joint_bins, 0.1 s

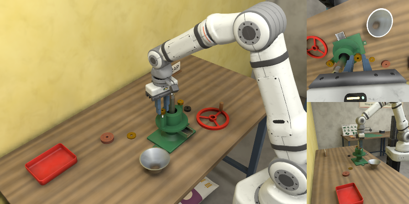R joints 71 21 106 0 54 -167, 218 -468 996, 0 1 -100, 100 9 0, 24. Torso joints 481. Base. Camera 644 321 1709, -35 -72 -60, -88 46 -3

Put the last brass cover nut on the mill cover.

128 129 129 128 126 128 0 128 128 128 128
